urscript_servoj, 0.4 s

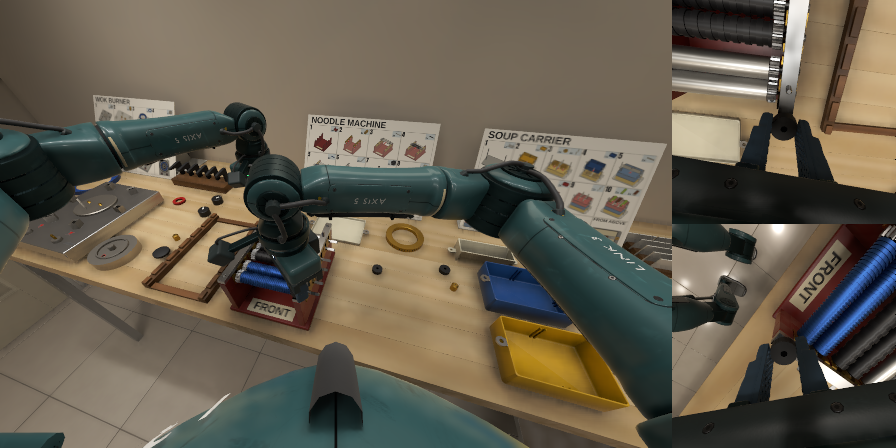R joints 86 3 -83 102 -93 98 -27, 333 69 143, 0 -1 -100, 81 59 -1, 25. L joints 98 29 -100 73 -82 87 22, 559 173 144, -1 0 -100, 36 93 0, 25. Torso joints 439. Base. Head 0 42. Camera 113 0 494, 74 0 -67, 0 -100 0
servoj([1.4972, 0.0560, -1.4530, 1.7889, -1.6157, 1.7039, -0.4771]) # right
rq_move(197) # right
servoj([1.7075, 0.5097, -1.7457, 1.2764, -1.4226, 1.5101, 0.3846]) # left
rq_move(198) # left
set_torso([0.439])
set_base([0.000, 0.000, 0.0000])
set_head([-0.0006, 0.7330])

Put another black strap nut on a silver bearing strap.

servoj([1.4807, 0.0506, -1.4428, 1.7845, -1.6348, 1.7181, 0.4401]) # right
rq_move(255) # right
servoj([1.6924, 0.5123, -1.7187, 1.2714, -1.4375, 1.5209, -0.5126]) # left
rq_move(252) # left
set_base([0.000, 0.000, -0.0001])
